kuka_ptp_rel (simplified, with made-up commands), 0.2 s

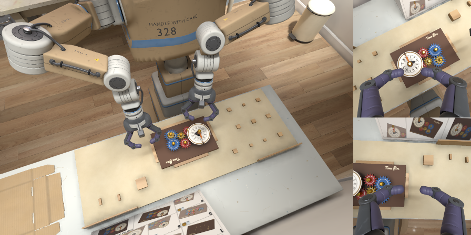R joints 119 37 -125 122 -60 -17 -100, 440 -268 947, 44 0 -90, 0 -100 0, 30, tips 0 -24 130, 0 23 130. L joints 111 -11 -106 90 -64 -6 -103, 421 -53 965, 40 -19 -90, -42 -91 0, 32, tips 0 25 130, 0 -24 131. Torso joints 498. Base. Camera 704 -230 1651, -42 13 -90, 34 94 -2

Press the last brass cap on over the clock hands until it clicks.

R: PTP_REL {A1 -0.02, A2 -0.04, A3 0.01, A4 -0.07, A5 0.01, A6 0.03, A7 -0.02}
R: GRIP(30.3)
L: PTP_REL {A1 1.86, A2 -0.42, A3 2.44, A4 0.96, A5 -2.55, A6 3.65, A7 1.58}
L: GRIP(45.3)
